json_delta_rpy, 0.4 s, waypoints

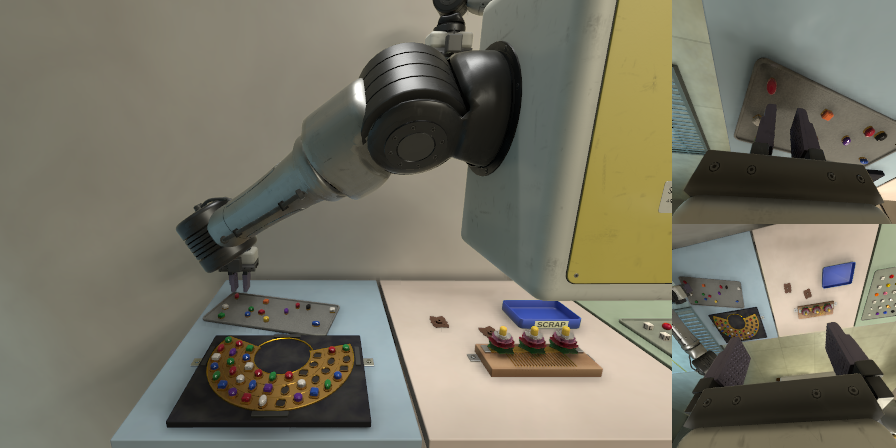R 525 46 569, 0 0 -100, 0 -100 0, 94. L 540 556 53, 0 -1 -100, -1 -100 1, 21. Camera -340 317 456, 97 -2 -25, -2 -100 1

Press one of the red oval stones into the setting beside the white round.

{"right": {"position": {"x": 0.0, "y": -0.1, "z": -0.6}}, "left": {"position": {"x": 34.4, "y": 19.3, "z": -12.0}, "rotation": {"roll": 0.4, "pitch": -0.2, "yaw": 4.3}}}
